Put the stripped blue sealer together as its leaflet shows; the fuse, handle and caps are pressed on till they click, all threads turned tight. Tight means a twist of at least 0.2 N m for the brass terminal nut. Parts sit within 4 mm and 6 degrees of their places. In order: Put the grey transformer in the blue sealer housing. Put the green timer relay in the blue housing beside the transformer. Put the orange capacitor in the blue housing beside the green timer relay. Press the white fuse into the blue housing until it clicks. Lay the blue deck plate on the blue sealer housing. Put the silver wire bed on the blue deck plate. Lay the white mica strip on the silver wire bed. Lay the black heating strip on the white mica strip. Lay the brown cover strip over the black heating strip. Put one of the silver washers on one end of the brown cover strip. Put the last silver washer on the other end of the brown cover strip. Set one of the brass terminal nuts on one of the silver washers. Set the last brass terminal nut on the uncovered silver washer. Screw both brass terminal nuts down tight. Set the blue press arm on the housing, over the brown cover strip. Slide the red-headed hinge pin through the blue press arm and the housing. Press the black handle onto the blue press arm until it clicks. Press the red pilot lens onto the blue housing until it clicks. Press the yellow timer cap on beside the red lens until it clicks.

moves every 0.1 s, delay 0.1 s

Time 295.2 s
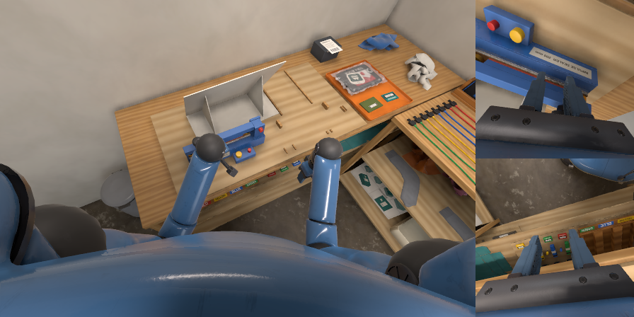C562 R571691329500600500406500467046e557651252 L477665341493591542418519446031e449651255

L442494488510483494500
L441497496509481493500
L441499507506481493500
L444501517503482493500
L449501525500485493500
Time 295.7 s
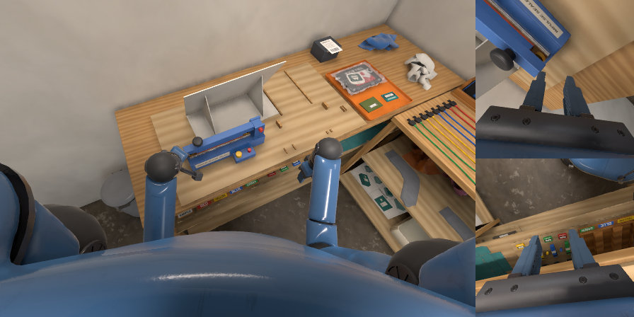C562 R571691329500600500406500467046e557651253 L445662337489584553443538428031e447650235

L455500529498488494500
L466500525498491496500
L477499517498494497500
L488499508
L496499502500499500500
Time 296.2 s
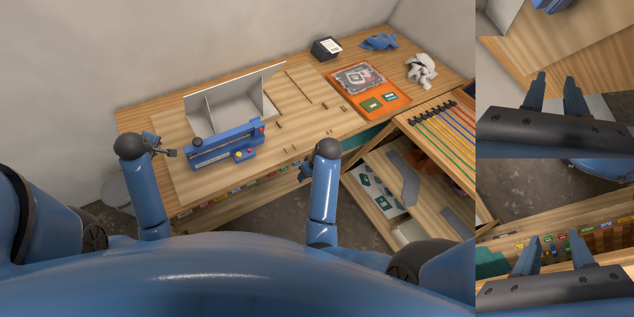C562 R571691329500600500406500467046e557651252 L424662348487587549463541417031e448651253

hold
hold
hold
hold
hold
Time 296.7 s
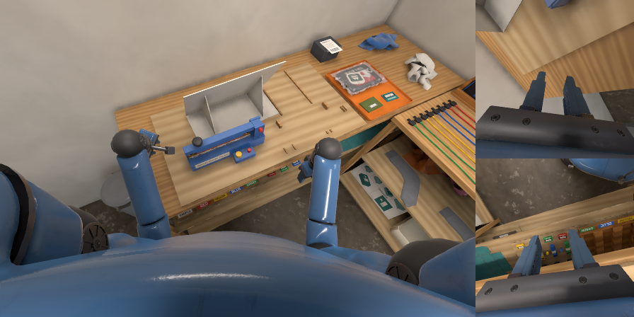C562 R571691329500600500406500467046e557651252 L422662349487587548464541417031e448651254

L501501500
hold
L500500500
hold
hold
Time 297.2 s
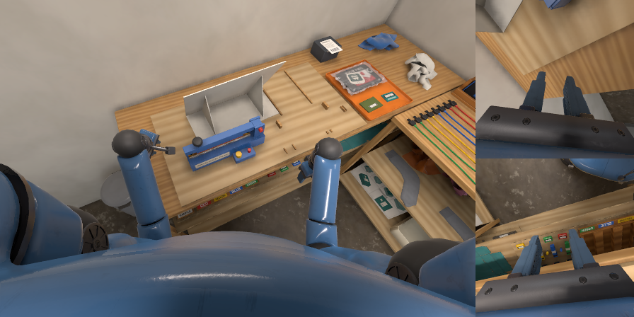C562 R571691329500600500406500467046e557651252 L423662349487587548464541417031e448651254

hold
hold
hold
hold
hold
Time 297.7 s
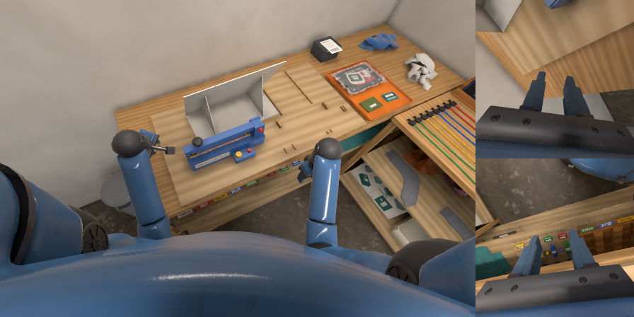C562 R571691329500600500406500467046e557651252 L423662349487587548464541417031e448651254

done
